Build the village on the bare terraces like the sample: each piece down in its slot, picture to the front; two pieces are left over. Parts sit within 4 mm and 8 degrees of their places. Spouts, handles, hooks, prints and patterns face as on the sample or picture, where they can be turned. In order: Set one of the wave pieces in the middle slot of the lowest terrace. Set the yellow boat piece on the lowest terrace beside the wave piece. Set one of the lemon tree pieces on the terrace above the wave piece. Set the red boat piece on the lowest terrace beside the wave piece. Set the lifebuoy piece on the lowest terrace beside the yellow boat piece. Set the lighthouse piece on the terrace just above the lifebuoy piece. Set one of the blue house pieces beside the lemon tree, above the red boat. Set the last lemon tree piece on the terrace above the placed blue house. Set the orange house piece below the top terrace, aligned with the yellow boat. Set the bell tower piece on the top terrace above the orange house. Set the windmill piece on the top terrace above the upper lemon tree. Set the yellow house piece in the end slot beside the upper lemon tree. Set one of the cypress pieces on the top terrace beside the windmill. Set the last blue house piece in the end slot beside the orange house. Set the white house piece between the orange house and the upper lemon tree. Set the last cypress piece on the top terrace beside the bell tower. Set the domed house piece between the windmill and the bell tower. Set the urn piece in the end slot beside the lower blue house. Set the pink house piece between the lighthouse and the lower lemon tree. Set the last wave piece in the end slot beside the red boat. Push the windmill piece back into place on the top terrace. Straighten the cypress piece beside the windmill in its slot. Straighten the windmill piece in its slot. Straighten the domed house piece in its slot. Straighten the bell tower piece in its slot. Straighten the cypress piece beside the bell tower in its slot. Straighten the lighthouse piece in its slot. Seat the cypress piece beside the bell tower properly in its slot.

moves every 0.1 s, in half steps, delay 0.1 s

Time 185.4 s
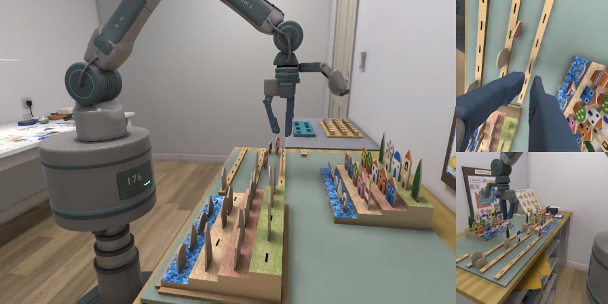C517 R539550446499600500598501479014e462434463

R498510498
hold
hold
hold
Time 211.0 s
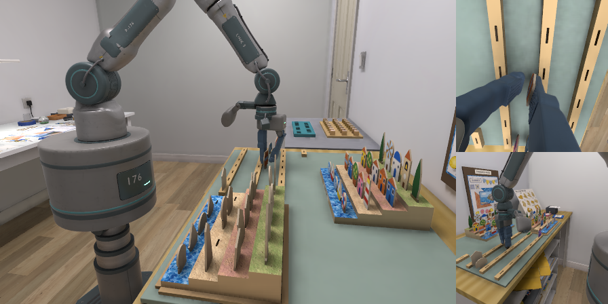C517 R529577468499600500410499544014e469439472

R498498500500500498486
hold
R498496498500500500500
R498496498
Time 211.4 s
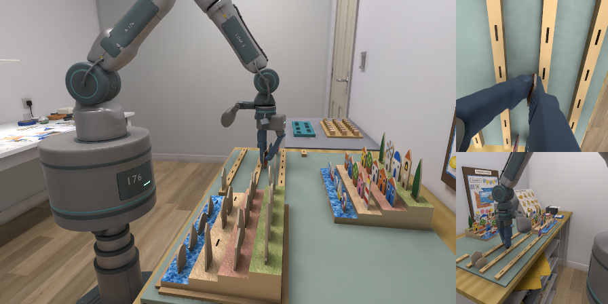C517 R528577468500600500410500544002e468439472

R498492498
R498484500
R498472500
R498462498
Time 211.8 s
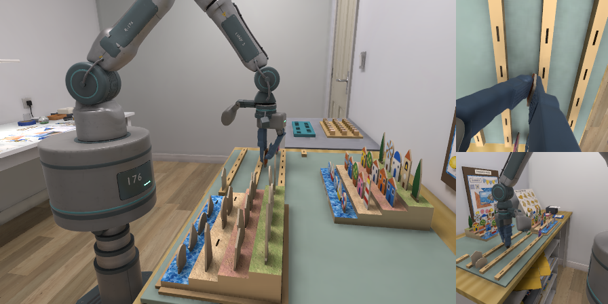C517 R529575468499600500410499544002e468438472

R498466498
hold
hold
hold
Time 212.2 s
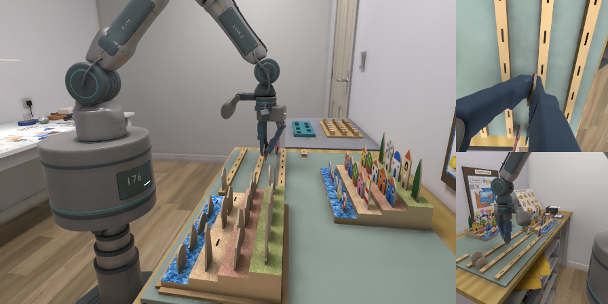C517 R529570468499600500410499544002e465435472

hold
R494484489500510500500
R486470474500524500500
R477464448500550500500
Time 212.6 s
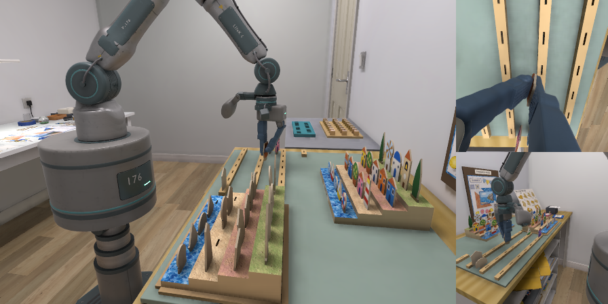C517 R528569467499600500412499548002e465435472

R470468429500572500500
R468476419500586500500
R467482421500590500500
R468486425500592500500
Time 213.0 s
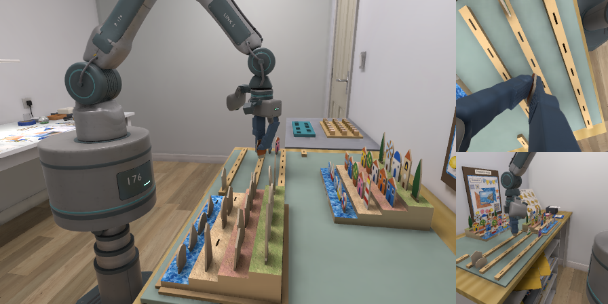C517 R523563453499600501448499585002e459431466

R470486427500594500500
R470488429500594500500
R471490432498594500500
R472490434498594500500
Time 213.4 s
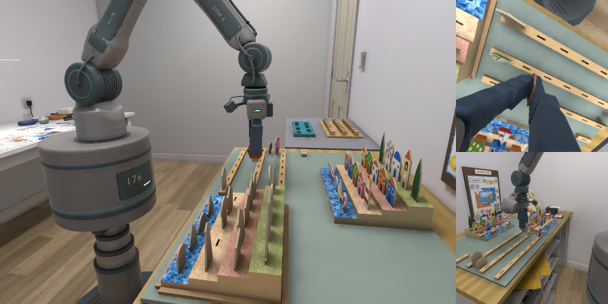C517 R517561438499600501512499599002e455429459

R474488434498594500500
R471488431500594500500
R471488431500594500500
R470490429498592500500
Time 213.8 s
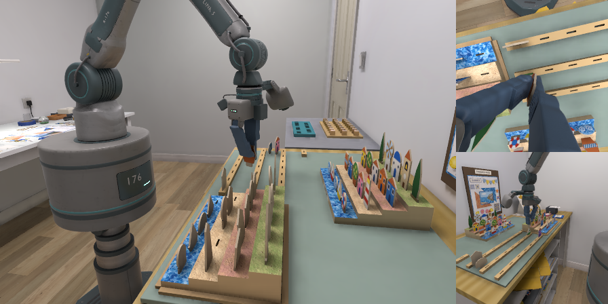C517 R512559424500600501571499570002e451428452

R470492425498592500500
R466498419498592500500
R466508417498590500500
R471526432498574502500
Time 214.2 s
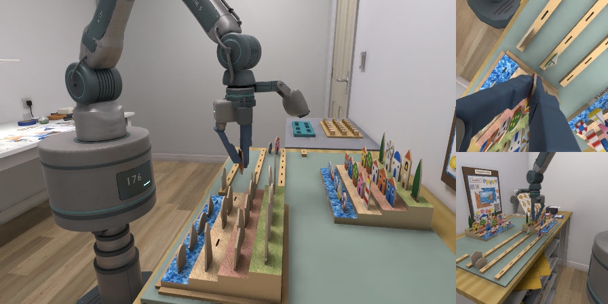C517 R506559408500600501599500512002e448428445

R479540451498552500500
R489540476498528500500
R494532493
R498516502
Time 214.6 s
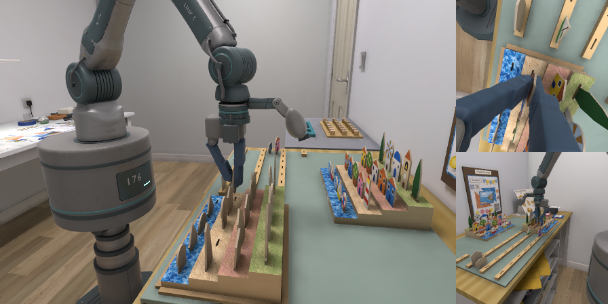C517 R503566399499600501598501479002e449432438

hold
R498498502
hold
hold
hold
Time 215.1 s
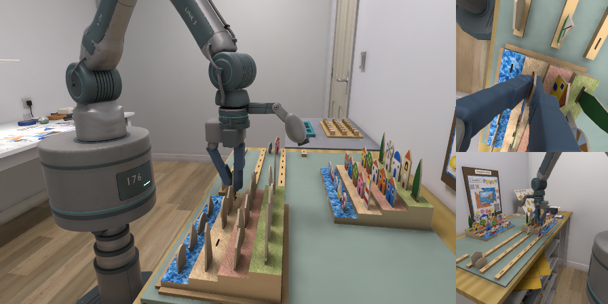C517 R502568400499600501598501480002e451434437

R500496502
R501496504
hold
hold
hold
